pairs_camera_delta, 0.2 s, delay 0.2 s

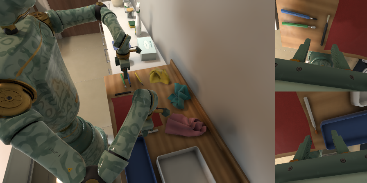R 25 166 698, 0 65 76, 23 74 -63, 49. L -72 -102 886, 0 64 77, 21 75 -62, 51. Base. Camera 767, -1 -64 -77

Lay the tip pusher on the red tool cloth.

R: position x=+23 y=+8 z=+46 rotation rx=+0.3 ry=-0.3 rz=-0.7 grip=-12 | L: position x=-12 y=+48 z=+37 rotation rx=+0.1 ry=-0.1 rz=-0.2 grip=-13 | base forward=+0 left=+0 turn_left=+0.0
